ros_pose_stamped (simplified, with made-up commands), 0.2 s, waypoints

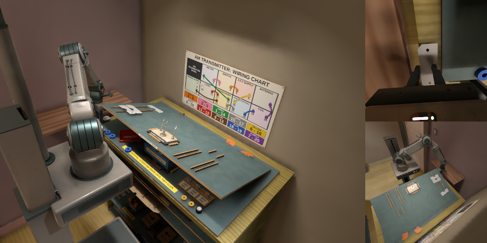R 328 500 844, -1 0 -100, 3 -100 0, 29. Base. Camera -188 -739 1700, 59 59 -56, 73 -68 7
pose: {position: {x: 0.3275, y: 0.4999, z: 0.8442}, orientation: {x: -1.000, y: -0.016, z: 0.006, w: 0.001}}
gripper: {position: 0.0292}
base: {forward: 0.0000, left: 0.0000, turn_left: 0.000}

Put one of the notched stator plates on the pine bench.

pose: {position: {x: 0.3279, y: 0.5003, z: 0.8326}, orientation: {x: -1.000, y: -0.016, z: 0.005, w: 0.002}}
gripper: {position: 0.0238}
base: {forward: -0.0001, left: 0.0000, turn_left: 0.000}
